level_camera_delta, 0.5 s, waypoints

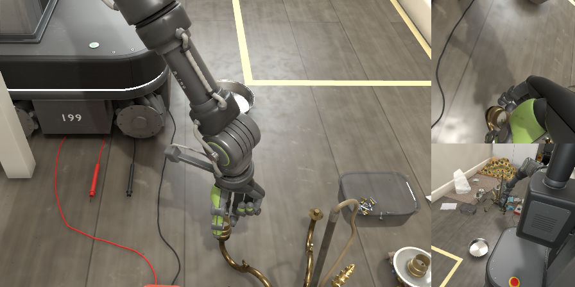R 40 656 446, -13 86 -50, 36 51 78, 43, tips 16 20 113, 26 79 114, 7 80 114, -12 47 63, -26 44 57. Camera 756, 3 71 70, 100 -4 0

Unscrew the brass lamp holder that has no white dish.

R502500498500631499501t500499500i499500500m500500500r500500500l500500500
